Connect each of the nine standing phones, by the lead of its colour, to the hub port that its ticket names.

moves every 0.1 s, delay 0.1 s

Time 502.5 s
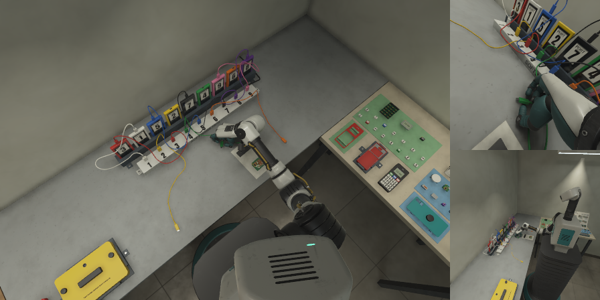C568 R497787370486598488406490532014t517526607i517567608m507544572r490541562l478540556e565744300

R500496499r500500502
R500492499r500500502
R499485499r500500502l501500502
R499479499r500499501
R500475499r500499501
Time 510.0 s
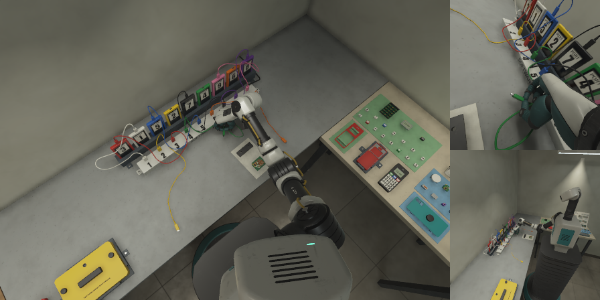C568 R499779384499599486400500509000t517539606i520552608m507544563r490541556l479541551e553733317

hold
hold
hold
R499504495501502501500
R497509491502504501500
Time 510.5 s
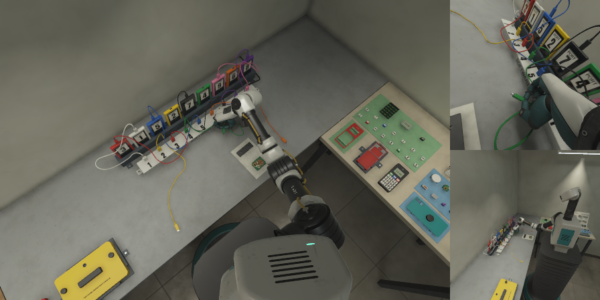C568 R499778385499599487400500510000t517539606i519552608m507545562r490543556l478542551e553732318

R495513486503505501500
R494514483503506502500
R493513481504508502500
R492509480504509502500
R492505480504509502500
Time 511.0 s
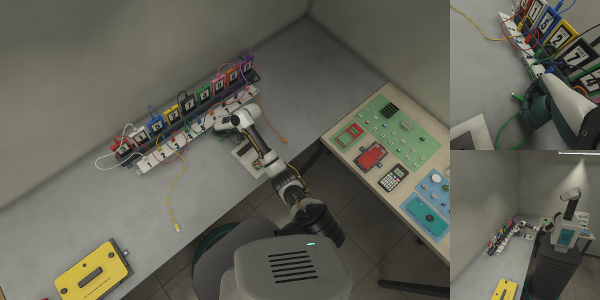C568 R497785378495600492402496521000t517539606i519552608m507545562r490543556l478542551e556739309

R493502481504508502500
R495500484504506501500
R496499489503504501500
R498499494
R499499498500501500500
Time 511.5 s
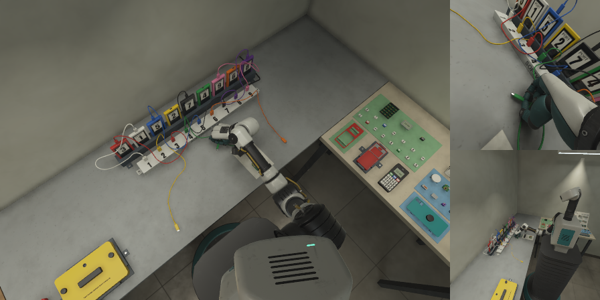C568 R494787371492600499405492532000t517539606i519552608m507545562r490543556l478542551e559746297

hold
hold
hold
Rt502510494i502491494m500500501r500500501l500500501
Rt501502498i500499497m500498503r500499502
Rt501494501i499509499m499498509r500498505l501498505
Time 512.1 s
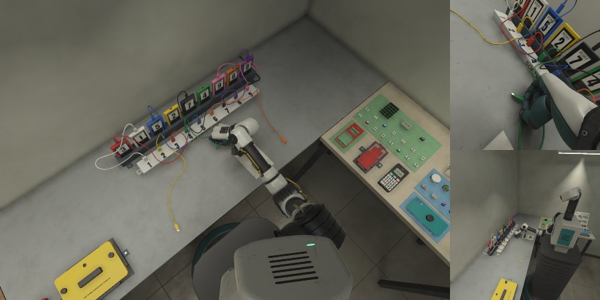C568 R494787371492600499406492532000t517539606i519553608m507545563r490543556l478542551e559746296

Rt500490501i498512500m500499506r500498509l501497508
Rt500489502i498512501m500500504r500498507
Rt500493500i499506501m500500502
Rt500498500m500500505r500500502
hold
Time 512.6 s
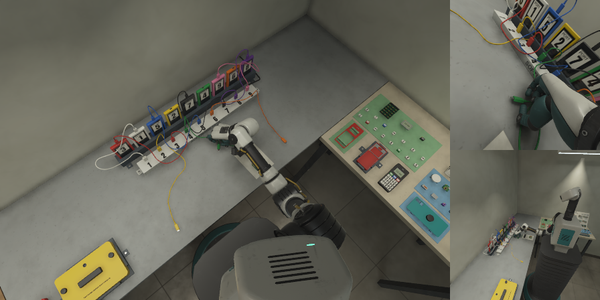C568 R494787371492600499406492532011t518528607i517566608m506543571r490540565l479539559e559746296

Ri500499500
hold
hold
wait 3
R500496498498498498500
R500495497495496495500
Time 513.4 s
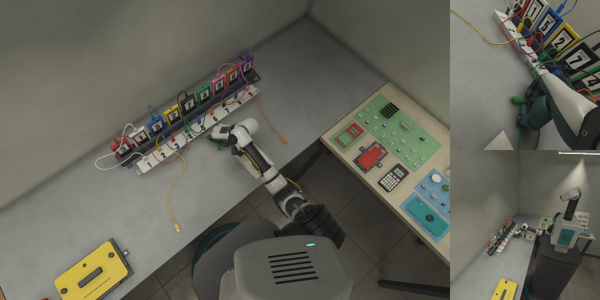C568 R494787371492600499406492532010t518529607i517565608m507543574r490540566l479539559e559746296

R500495497493494494500
R500496498493494494500
R500497498493495494500
R499497497493495494500
R499497497493494494500
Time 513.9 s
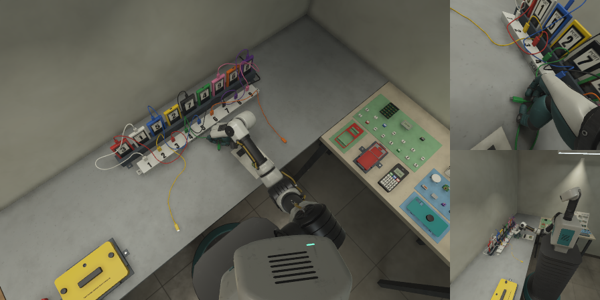C568 R494786370502599488403505524010t518529607i517565608m507543574r490540566l479539559e553743302

R499497497494494494500
R499497497494495494500
R499497497493495494500
R499498497493494494500
R498499497493494494500
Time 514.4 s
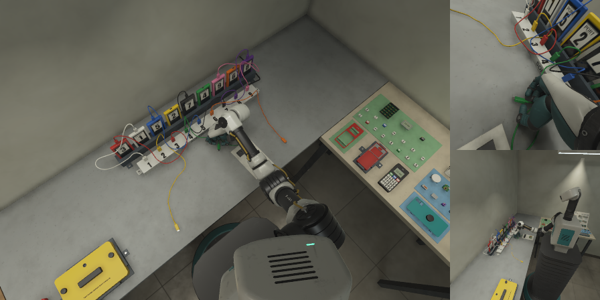C568 R494785368514596476402517513010t518529607i517565608m507543574r490540566l479539559e545739308

R499500497492494493500
R499499496491493492500
R499499496493494493500
R499499497496496496500
hold
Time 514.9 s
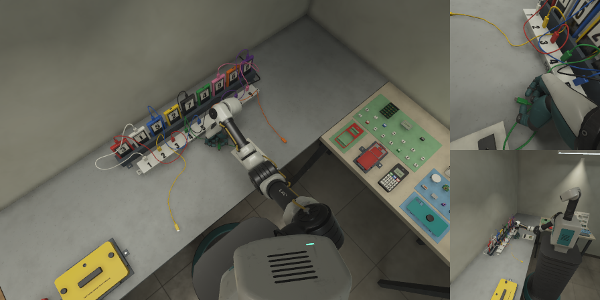C568 R494785367529589465405530498010t518529607i517565608m507543574r490540566l479539559e535732314

hold
R500498499500500500500
hold
hold
R502499498500500504500
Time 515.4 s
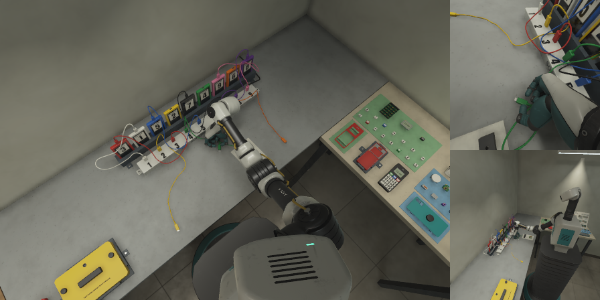C568 R494785366530588464405531496010t518529607i517565608m507543574r490540566l479539559e534731315

R504499498501500508500
R505500499501499512500
R503501499501499514500
R501502498501500513500
R500502498501500512500
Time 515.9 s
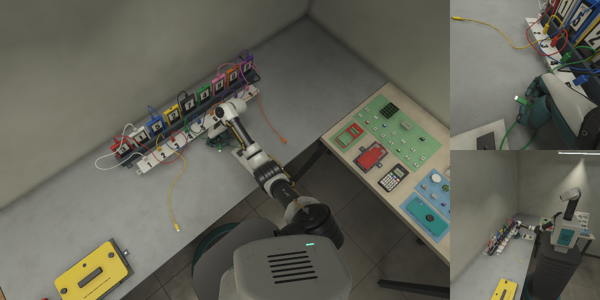C568 R495786366517592465401516495010t518529607i517565608m507543574r490540566l479539559e542734314

R500500499501500509500
R500500498500500506500
R500499499500500503500
hold
hold
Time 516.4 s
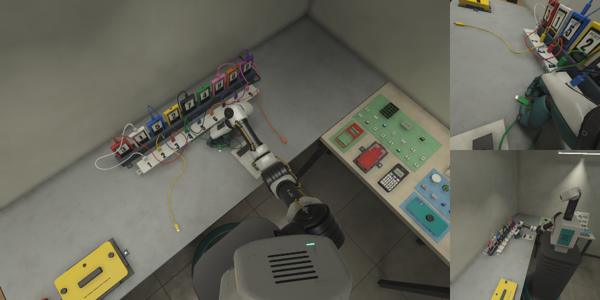C568 R495787366504594466400502495010t518529607i517565608m507543574r490540566l479539559e548735314

hold
Rt500505500i501495500
hold
Ri501495500
Ri500495500
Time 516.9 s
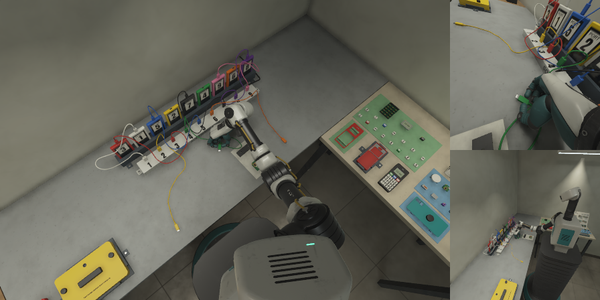C568 R495787366504594466400502495005t518532607i518561608m507543574r490541566l479539559e548735314

Rt500502499i500495500
Rt500498499i500499499
Rt500503498i501496498m500500499r500500499l500500499
Rt501508497i502492496m500500497r500500497l500500498
Rt501510496i502490495l501500497
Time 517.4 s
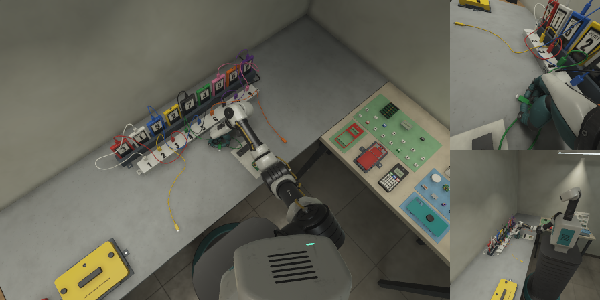C568 R495787366504594466400502495003t518533606i519558607m507543574r490541565l479539559e548735314

Rm500500497r500500497
Rt501510495m500500497r500500497l501501497
Rm500500497
Rm500500497r500500497l500500498
Ri501490495m500500497r500500497l500500498
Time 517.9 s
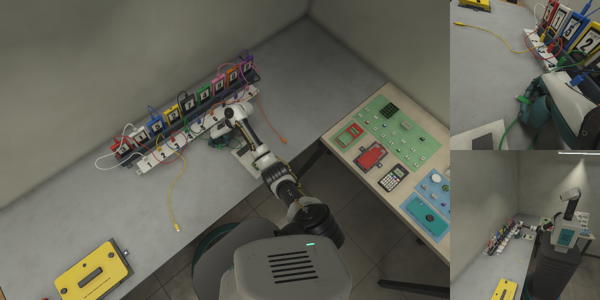C568 R495787366504594466400502495001t518534606i519557608m507543569r490541561l479540555e548735314

R500497498
R500495498m500500497r500501497l500501498
R500492498
R500488496
R500484493m500501498r499501499l500501499
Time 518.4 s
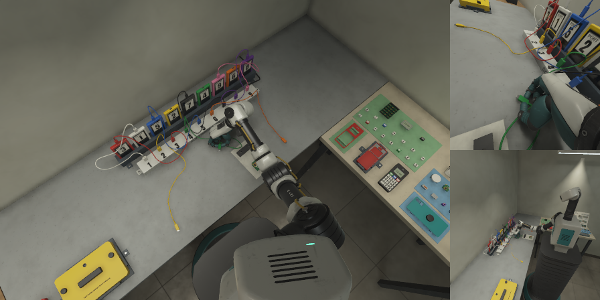C568 R495785366504594466400502495001t518534606i518557608m507543565r491541557l479540552e548736314

R500481490
R501481489
R501485489m500501499r500501499l500501499
R500490492
hold
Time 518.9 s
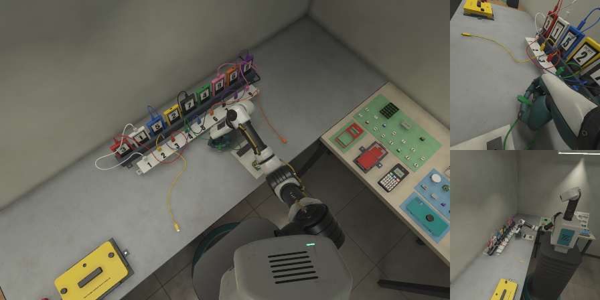C568 R495778362504594466400502495002t518534606i518557608m507545563r490542556l478542551e552738311

hold
hold
R500498499
hold
hold
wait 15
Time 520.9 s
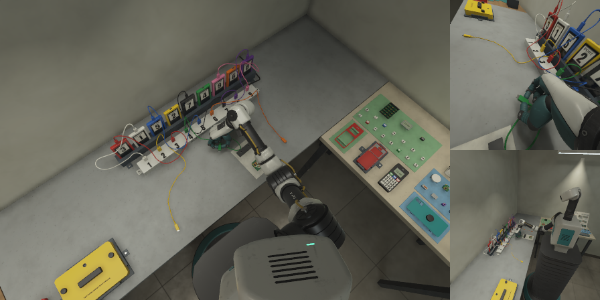C568 R495777361504594466400502495002t518534606i518557608m507545563r490543556l478542550e552738311

hold
hold
hold
hold
hold
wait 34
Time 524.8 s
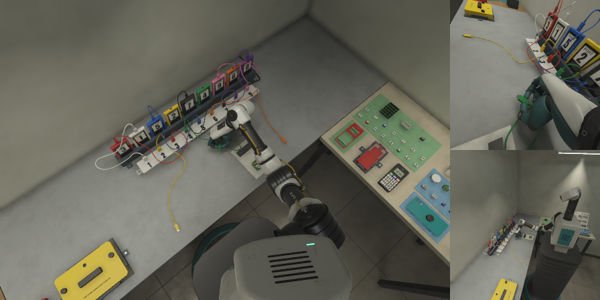C568 R495777361504594466400502495002t518534606i518557608m507545563r490543556l478542550e552738311

hold
hold
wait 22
R500484497
R500468495500499501500
R501451491501497503500
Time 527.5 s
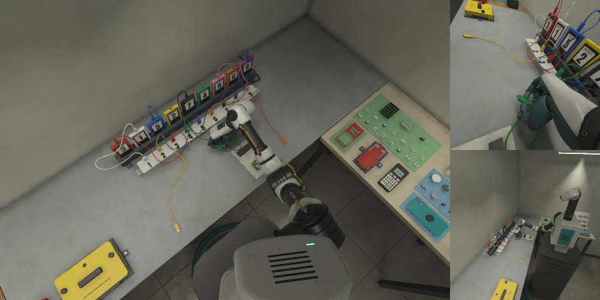C568 R495776361504594466400502495002t518534606i518557608m507545563r490543556l478542550e553738311

R502441486501495505500
R505429478500494507500
R507421471500493508500
R509421466500493508500
R510425465500493507500
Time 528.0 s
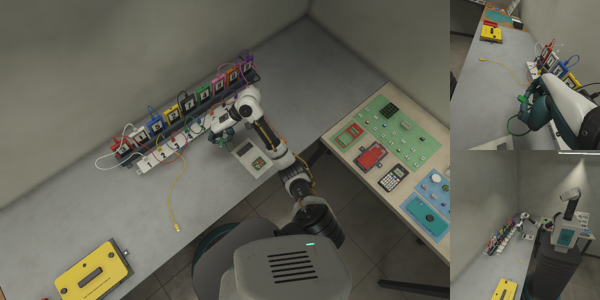C568 R497744353498595468401493487002t518534606i518557608m507545563r490543556l478542550e565733316

R509436468499494506500
R507449473499495505500
R505464480499497504500
R503478488
R501489494
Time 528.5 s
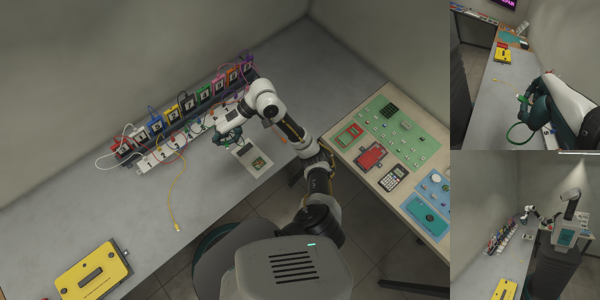C568 R501714338492595469404484477002t518534606i518557608m507545563r490543556l478542550e581719325

hold
hold
hold
hold
R499499499
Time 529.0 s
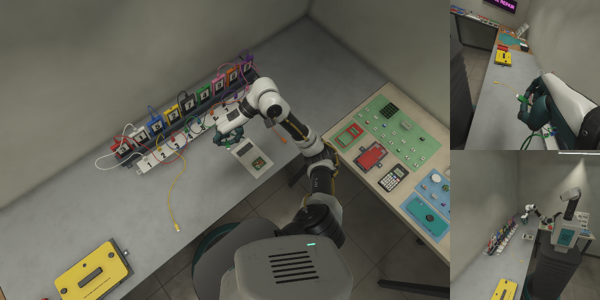C568 R502712337491594468404483477002t518534606i518557608m507545563r490543556l478542550e583718326

hold
hold
R499499499
hold
hold
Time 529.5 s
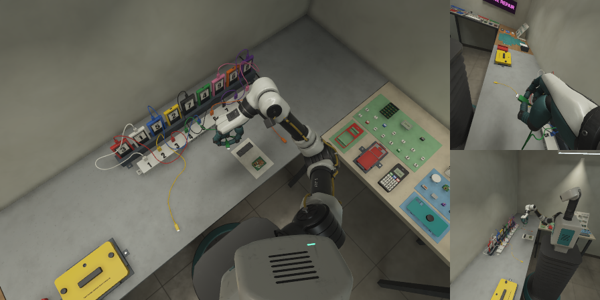C568 R502712337491594468404483477002t518534606i518557608m507545563r490543556l478542550e582718326

hold
hold
hold
hold
hold
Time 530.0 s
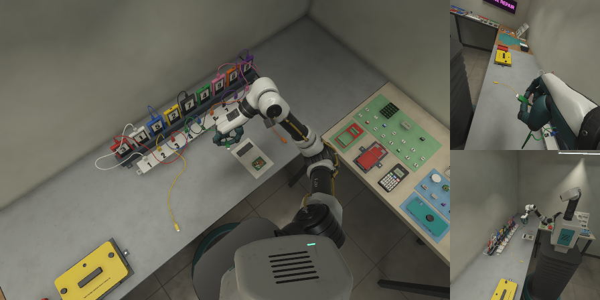C568 R502712337491594468404483477002t518534606i518557608m507545563r490543556l478542550e582718326

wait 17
R495500511504500504500
R492502525510499509500
R489505535516498514500
R488508539522496518500
R488510535526493518500
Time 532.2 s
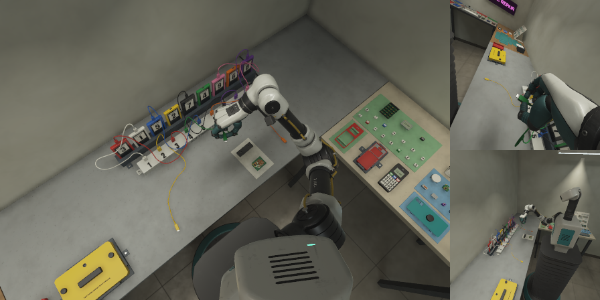C568 R498714347480596480407475473002t518534606i518557608m507545563r490543556l478542550e581718325

R490511528527492517500
R490511523528491516500
R491511521528491515500
R492510519527492514500
R493509518526494512500
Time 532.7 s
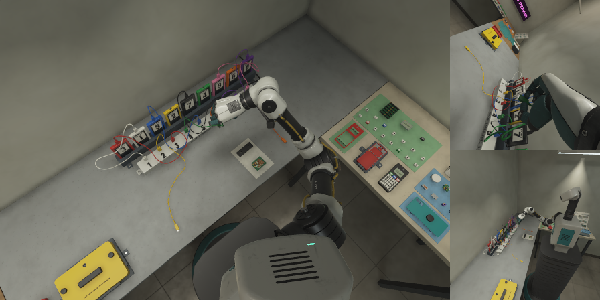C568 R492720364452586519422468446002t518534606i518557608m507545563r490543556l478542550e584721322

R495507514520496509500
R496505509514497506500
R498502503508499503500
hold
hold
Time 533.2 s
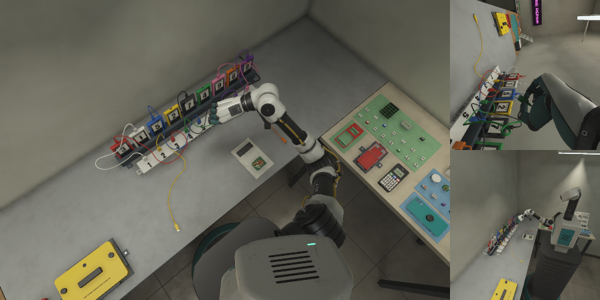C568 R489723372438568539431477432002t518534606i518557608m507545563r490543556l478542550e586723319

R499498499
hold
hold
hold
B500496505
B499487517
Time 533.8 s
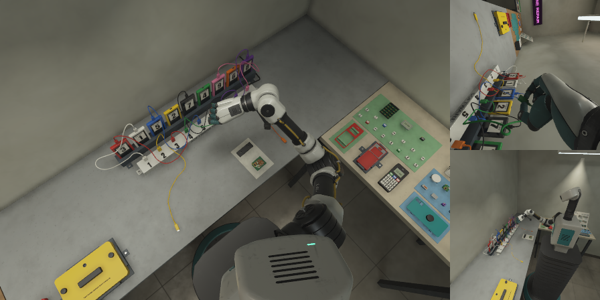C568 R489723372438568540431477432002t518534606i518557608m507545563r490543556l478542550e586723319

B499477532
R503500502 B499468544
B500463550
B500461552
B499464549
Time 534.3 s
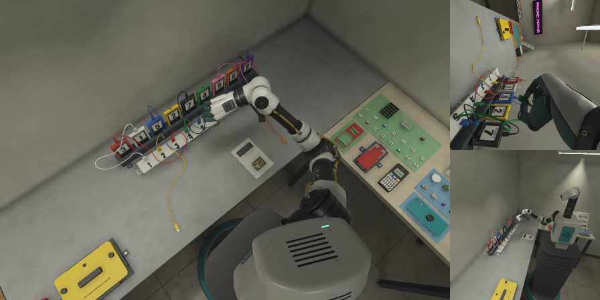C568 R483723374434568532440477423002t518534606i518557608m507545563r490543556l478542550e586723335

B499469542
B500479530
B500490515
hold
hold
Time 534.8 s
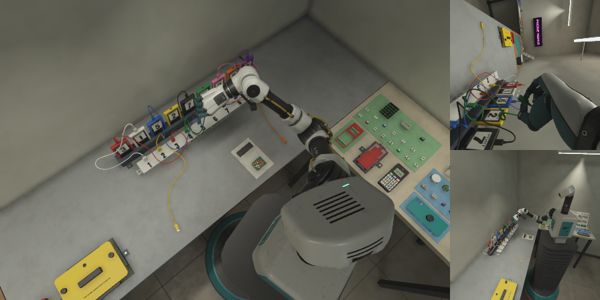C568 R475723378430568522451477416002t518534606i518557608m507545563r490543556l478542550e581724351

hold
hold
hold
hold
hold
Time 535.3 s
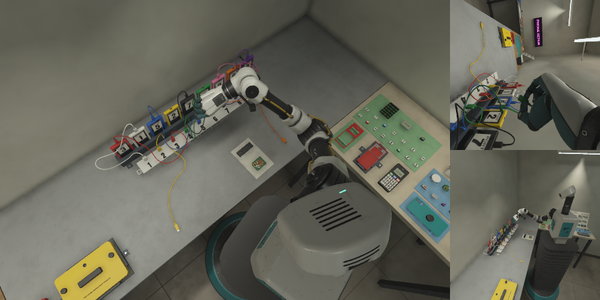C568 R475723377430568522451477416002t518534606i518557608m507545563r490543556l478542550e582723351

hold
R499498498
hold
hold
R498501502504500503500
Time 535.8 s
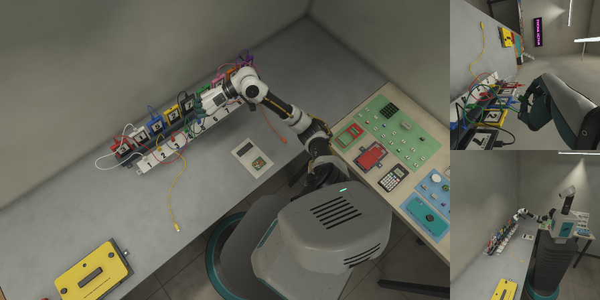C568 R475723377430568522451477416002t518534606i518557608m507545563r490543556l478542550e582723351

R496503506509499507500
R495507507515497511500
R495509507521496513500
R495512513524499515500
R495512521523502515500
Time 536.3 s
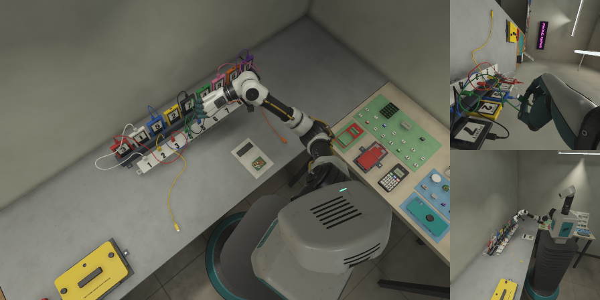C568 R473726381421552532456488411002t518534606i518557608m507545563r490543556l478542550e584725349

R496513532521507514500
R497513542517511512500
R501513546513514509500
R504513548510515507500
R506513544507515506500
